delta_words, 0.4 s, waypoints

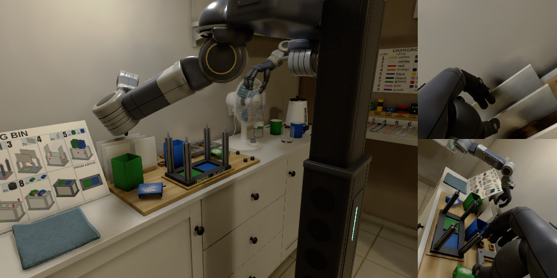R 206 94 1132, -28 95 -14, -85 -31 -42, 42, tips 15 18 124, 21 75 125, 4 75 125, -12 76 122, -28 78 110. L -359 248 1015, 0 100 0, 70 0 -72, 21, tips 15 -29 124, 23 -65 125, 6 -65 125, -10 -40 66, -21 -39 59. Base. Camera 449, -1 27 96, 100 2 0

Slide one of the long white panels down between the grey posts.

R right 0 open 1t500500500m500501500r500500500l500500500 L down 53 close 1t500500500i500500500m500500500r500500500l500500500 B500500500
